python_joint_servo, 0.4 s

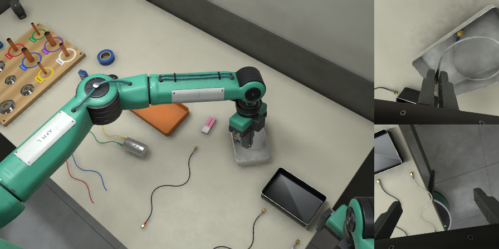R joints 96 43 -87 90 94 -97 47, 643 -252 223, 0 0 -100, 0 -100 0, 110. L joints 85 17 -95 52 107 -85 131, 731 112 70, -20 -21 -96, 97 11 -23, 7. Torso joints 598. Camera 350 -234 1068, 25 44 -86, 76 -64 -11
right.servo_j([1.674, 0.752, -1.523, 1.574, 1.645, -1.687, 0.829])
right.gripper.move(0.110)
left.servo_j([1.487, 0.302, -1.657, 0.909, 1.867, -1.483, 2.283])
left.gripper.move(0.007)
torso.move(0.598)

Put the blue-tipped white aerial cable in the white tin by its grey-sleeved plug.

right.servo_j([1.675, 0.751, -1.522, 1.573, 1.646, -1.688, 0.828])
left.servo_j([1.431, 0.280, -1.663, 0.856, 1.859, -1.422, 2.357])
left.gripper.move(0.000)
